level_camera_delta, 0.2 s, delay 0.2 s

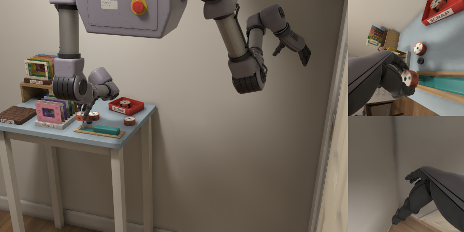R 464 475 1684, -1 87 48, 98 10 -17, 96, tips 15 -12 123, 26 105 124, 5 106 125, -16 106 122, -40 102 103. L -381 741 1707, -35 93 -14, 38 0 -92, 44, tips 15 -17 124, 23 -76 126, 5 -77 125, -12 -43 55, -28 -40 51. Base. Camera 816, 0 40 92, 100 -1 0

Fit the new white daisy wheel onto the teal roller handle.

R500500500 L502505500501500499485t502477495i499511499m500511497r500500500l500500500 B500500500
